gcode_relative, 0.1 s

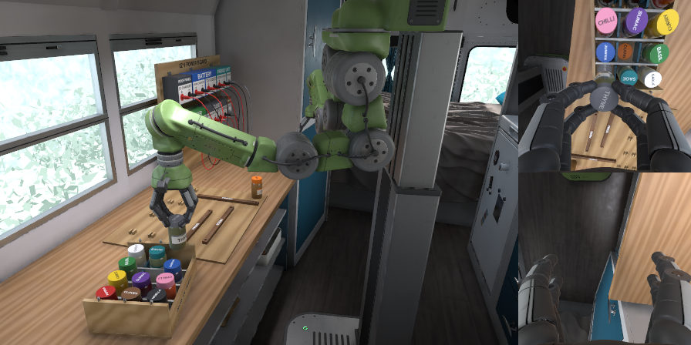R 150 -595 169, 0 0 -100, 100 2 0, 126, tips 18 -74 147, 18 74 147, -18 74 147, -18 -74 147. L 490 276 186, 0 0 -100, 100 6 0, 18, tips 19 16 146, 18 -18 145, -18 -17 146, -18 16 145. Base. Camera 169 1059 634, 13 -92 -37, -99 -14 0

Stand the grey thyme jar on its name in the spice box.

T2 G91 G1 X0.2 Y0.2 Z-4.8 A0.0 B0.0 C0.0 S3.6
